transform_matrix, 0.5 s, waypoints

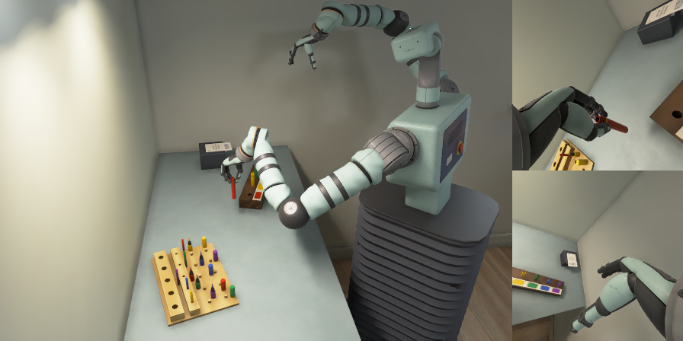R 490 21 496, 0 0 -100, 100 0 0, 81, tips 13 -10 103, 18 89 104, 3 90 105. L 541 360 160, 0 0 -100, -93 -38 0, 7, tips 13 -27 104, 20 -47 105, 5 -47 105. Base. Camera -313 1270 934, 55 -66 -51, -78 -63 -2
right matrix: 0.001 1.000 0.002 0.490 1.000 -0.001 -0.001 0.021 -0.001 0.002 -1.000 0.496; gripper: 0.081; thumb: 0.013 -0.010 0.103; index: 0.018 0.089 0.104; middle: 0.003 0.090 0.105
left matrix: 0.377 -0.926 0.003 0.541 -0.926 -0.377 0.005 0.360 -0.003 -0.005 -1.000 0.160; gripper: 0.007; thumb: 0.013 -0.027 0.104; index: 0.020 -0.047 0.105; middle: 0.005 -0.047 0.105
base: 0.000 0.000 0.000

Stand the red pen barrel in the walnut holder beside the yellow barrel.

right matrix: 0.001 1.000 0.003 0.490 1.000 -0.001 0.000 0.021 0.000 0.003 -1.000 0.496
left matrix: 0.229 -0.973 -0.001 0.550 -0.973 -0.229 0.003 0.264 -0.004 0.001 -1.000 0.131; gripper: 0.000; thumb: 0.014 -0.033 0.102; index: 0.020 -0.044 0.104; middle: 0.005 -0.045 0.104
